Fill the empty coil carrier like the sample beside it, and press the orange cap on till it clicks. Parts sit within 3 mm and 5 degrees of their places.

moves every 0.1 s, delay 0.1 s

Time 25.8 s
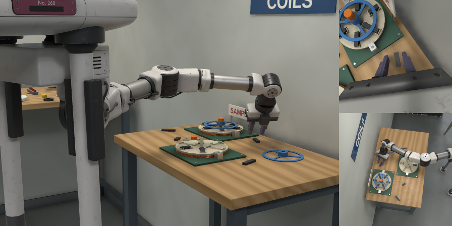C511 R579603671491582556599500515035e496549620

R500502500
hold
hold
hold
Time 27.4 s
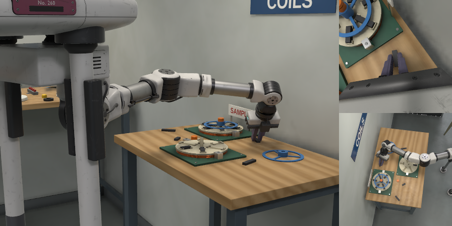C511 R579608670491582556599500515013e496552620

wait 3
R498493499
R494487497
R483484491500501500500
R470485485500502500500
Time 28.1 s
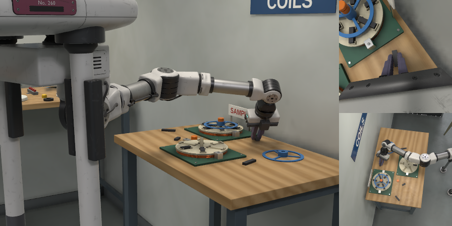C511 R578605669492582557599500515013e492549622

R458486481499503500500
R453487478499504500500
R450489476499504500500
R450490475500504501500
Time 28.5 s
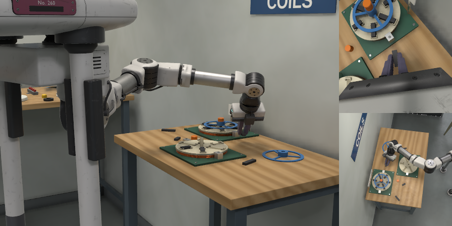C511 R560599661495582557600499510013e471541630

R449492476500504501500
R450495476499503501500
R453498477499503500500
R458501480499503500500
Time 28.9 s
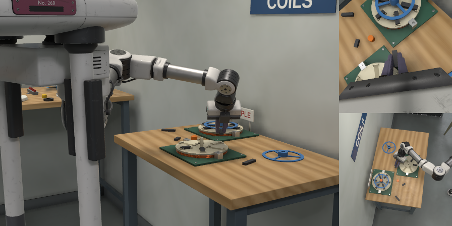C511 R540596651498582557600500504013e450536632

R468503484499503500500
R478504489499503501500
R489505494
R496505498
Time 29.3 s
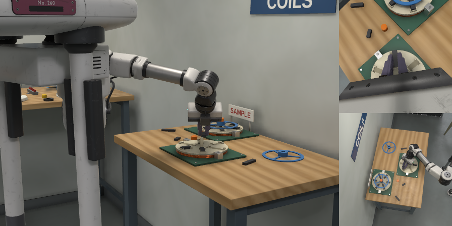C511 R528598645500582557600500500013e440535632

R499504500
hold
hold
hold
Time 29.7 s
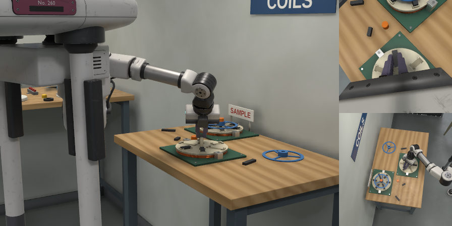C511 R527599645500582557600500500013e440536632

hold
R500503501
R499505501
R499506501
R500506500
R500506500
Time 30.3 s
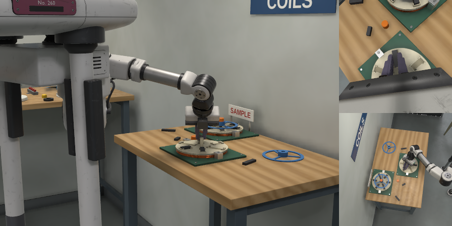C511 R527601646500582557600500500013e440537633

R500505500
hold
hold
hold
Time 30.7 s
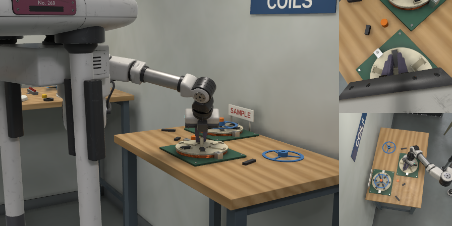C511 R527603645500582557600500500013e440538633

R500500500500499500515
hold
hold
hold
hold
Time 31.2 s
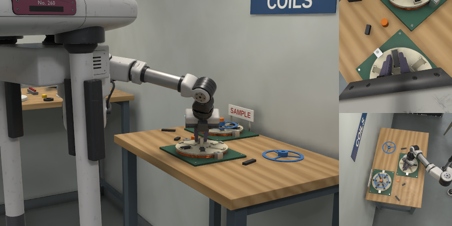C511 R527603645500582557600500500028e441538633

hold
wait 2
R500494501
R498488504500501500508
R491487514501504500500
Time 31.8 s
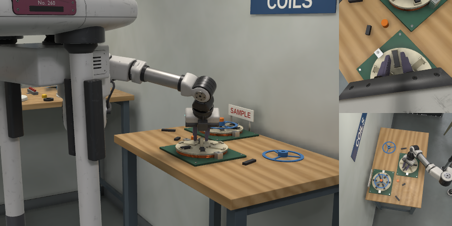C511 R527600646500582557600500500028e440536632

R485490524501508500500
R480495531500511500500
R479499534500512499500
R479503535500513499500
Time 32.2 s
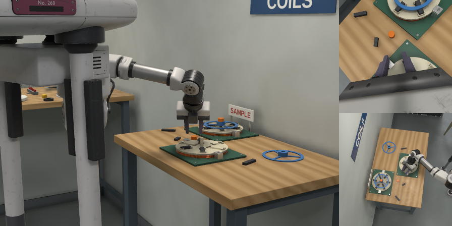C511 R519598658508582557599500486036e425536630

R479505534500513500500
R479507533501512500500
R481508530501511499500
R485508523500510499500
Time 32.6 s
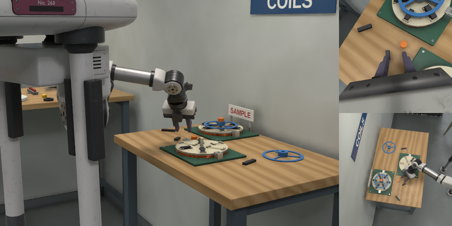C511 R510600672518582555595500469036e411540626

R490507516500508500500
R495506509
R498505503500501500500
hold
